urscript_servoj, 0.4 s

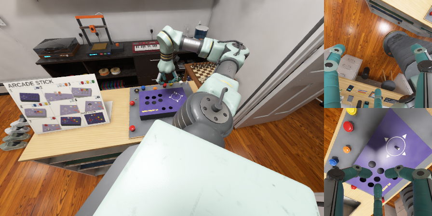R joints 106 101 -99 113 -131 119 20, 284 -549 181, 0 0 -100, -68 73 0, 31, tips 0 -23 133, 21 12 132, -20 12 132. L joints 133 40 -94 98 -106 139 -80, 402 207 472, 0 0 -100, 0 -100 0, 142, tips 0 82 147, 71 -41 147, -71 -41 147. Torso joints 397. Base. Head -62 52. Camera 59 -68 605, 28 -55 -79, -89 -46 0
servoj([1.8478, 1.7559, -1.7344, 1.9793, -2.2811, 2.0793, 0.3466]) # right
rq_move(199) # right
set_thumb([0.000, -0.023, 0.133]) # right
set_index([0.021, 0.012, 0.132]) # right
set_middle([-0.020, 0.012, 0.132]) # right
servoj([2.3275, 0.6942, -1.6403, 1.7048, -1.8446, 2.4188, -1.3941]) # left
rq_move(0) # left
set_thumb([0.000, 0.082, 0.147]) # left
set_index([0.071, -0.041, 0.147]) # left
set_middle([-0.071, -0.041, 0.147]) # left
set_torso([0.397])
set_base([0.000, 0.000, 0.0000])
set_head([-1.0893, 0.9045])

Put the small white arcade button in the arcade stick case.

servoj([1.7769, 1.7883, -1.7384, 1.6725, -2.2512, 1.9575, 0.0717]) # right
set_index([0.021, 0.012, 0.133]) # right
set_middle([-0.021, 0.012, 0.133]) # right
servoj([2.3266, 0.6942, -1.6401, 1.7051, -1.8447, 2.4183, -1.3937]) # left
set_base([0.000, 0.000, 0.0001])
set_head([-1.0869, 0.9037])
